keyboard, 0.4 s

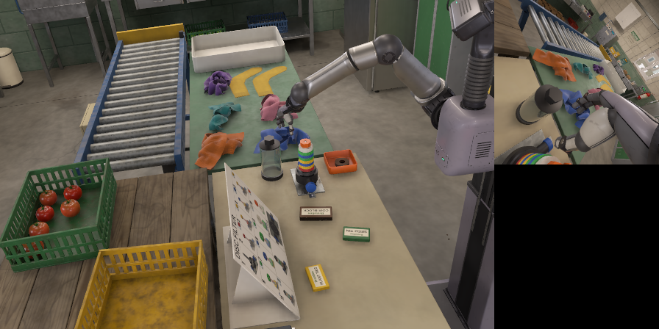R 51 874 1495, 1 100 0, -46 0 89, 55, tips 12 5 105, 20 73 105, 5 73 105, -8 34 55. Base. Camera 1093, -6 56 83, 99 10 0

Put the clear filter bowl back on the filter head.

> a28 f2 w11 k1 q40
